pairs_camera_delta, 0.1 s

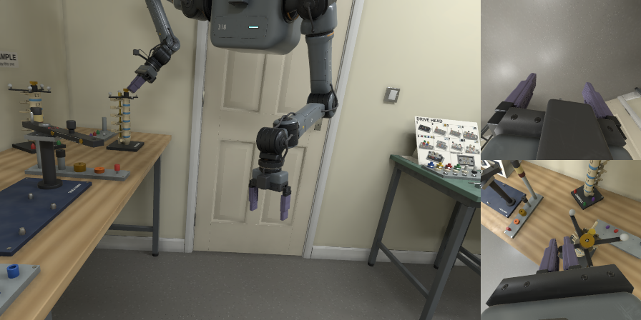R -480 -317 1251, -56 79 -25, -69 -28 66, 14. L 82 148 828, -2 97 23, -80 -16 58, 94. Base. Camera 1213, 11 -95 -29

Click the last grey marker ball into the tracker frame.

R: position x=-2 y=+5 z=-1 grip=-14 | L: position x=+0 y=+0 z=+0 | base forward=+0 left=+0 turn_left=+0.0
